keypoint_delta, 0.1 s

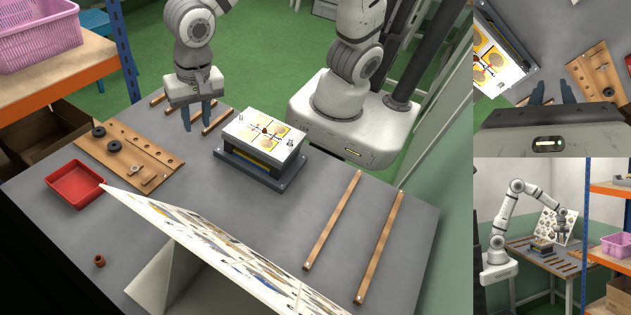R -65 433 495, 1 100 0, -91 1 -41, 32. Camera 545, 4 74 67, 100 -6 0

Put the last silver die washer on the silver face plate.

R453515480499501500499500500
